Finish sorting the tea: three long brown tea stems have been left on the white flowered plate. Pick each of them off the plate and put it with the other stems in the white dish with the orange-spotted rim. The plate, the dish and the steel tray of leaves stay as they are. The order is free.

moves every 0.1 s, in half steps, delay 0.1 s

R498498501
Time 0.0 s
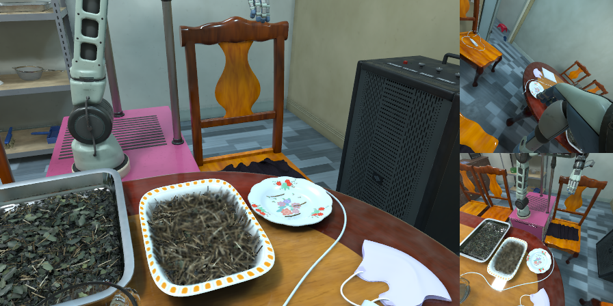C527 R521526514500600499530499405081t513490603i518589604m503590605r489590602l476588586e410488513

Rm500499500
Ri498500500m500484499r500491501l500498501
Ri496500500m500463488r500464495l502480506
Ri496500500m501453468r502447473l505455497
Ri497500500m502466463r502458456l506449473
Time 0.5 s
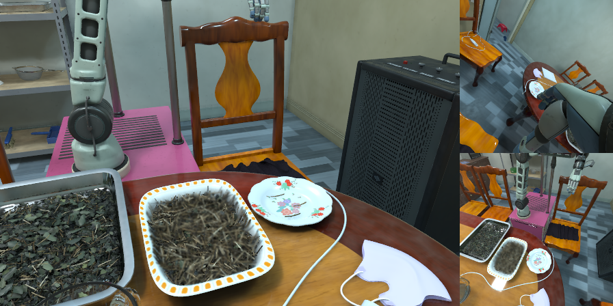C527 R521526514500600499530499405073t513490603i515589604m503561599r489564601l478574591e410488513

Rr502481463l503469461
Rl502491469
Rm500499495l500500489
Rt500501500m500500496r500501496l501500496
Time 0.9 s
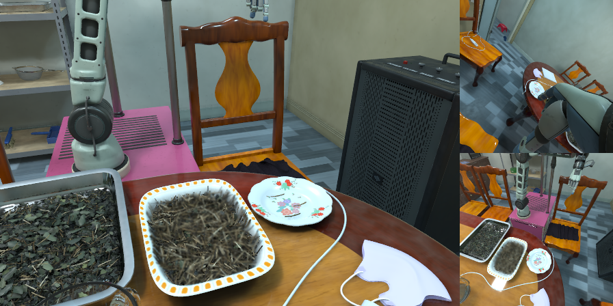C527 R521526514500600499530499405061t513489603i513589604m505536566r491533559l482532553e410488513

R501506486t500508501i500492501
R503516462498500500500t500509500i500489497
R502528437t500508498i500493498
R502538418t500506495i500496496
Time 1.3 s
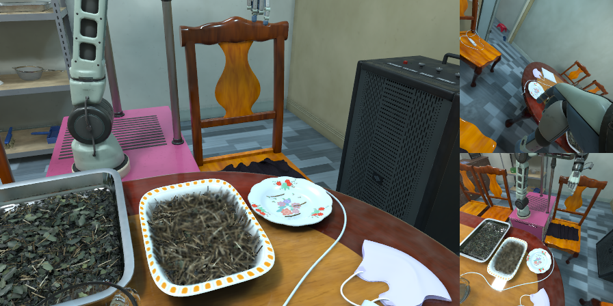C527 R522528509500600499531499405047t513498604i513578603m505537563r492534555l482532551e410488512

R503542408499500498500t500510501i500492501m500500499r500500499l500501499
R505542409t500500499i500498497m501500500r501500500
R503544406498500500500t500503499i500498500m501500500r501500500
R504546411498500500500t501513498i501489499m500500498r500500499l500500499
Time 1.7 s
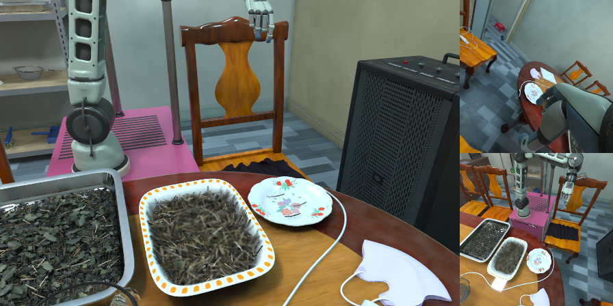C527 R523539486500600498531498405039t513504602i513574601m506537562r492534555l482533550e408488508

R503548408t500498497i500502499m499500500r499500500l500499500
R505548409497500497500t500502500i500497499m499500499r499500500
R504546411t500508500i500491498m500500498r500500498l500500498
R504548411t499495498i499505499m500500501r500500501l500500501
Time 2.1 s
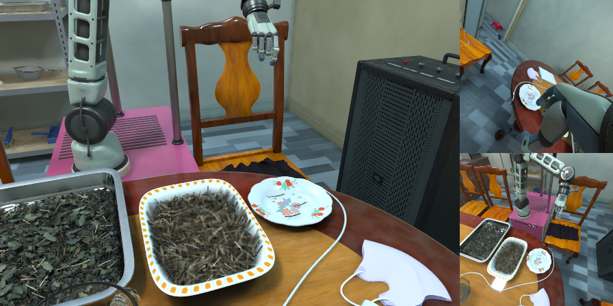C527 R524549468501600496531496405033t513508601i513570600m505537561r491534555l482532550e410488506

R504550413498500500500t498492497r500500501l500500501
R504554411
R504552413496500499500
R504554413t501499500
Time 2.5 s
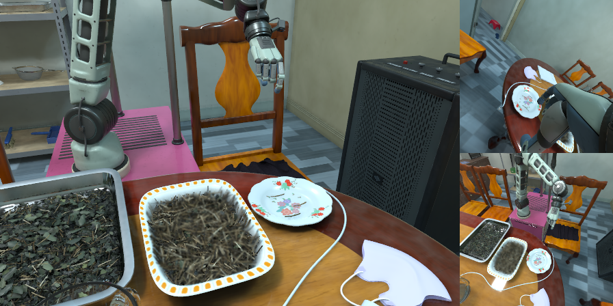C527 R525561448501600495531495405041t511503598i512576600m505537562r492534555l482533550e416489503

R503556417e540512485
R503558417499500498500
R504560419
R502562418496500499500
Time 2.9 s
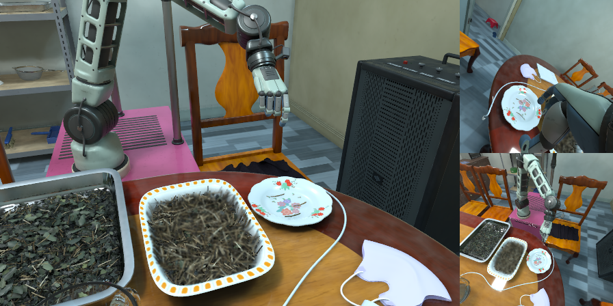C527 R526574429502600494531494405041t513503599i512576599m505537562r492534555l482533550e425492499

R503564423
R505566427499500498500
R501566433499500498500
R501564443
